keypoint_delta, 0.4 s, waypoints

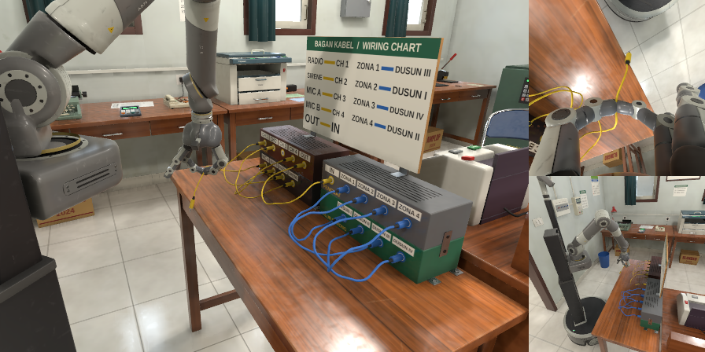R -187 403 1034, -5 99 14, -99 -7 11, 0, tips 0 -11 158, 30 106 172, 0 7 160, -30 98 174. Base. Camera 494, 0 37 93, 100 0 0

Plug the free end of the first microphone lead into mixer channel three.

R525508495485499500487499482t500508495i500497501m500487492r500497502 B500500500
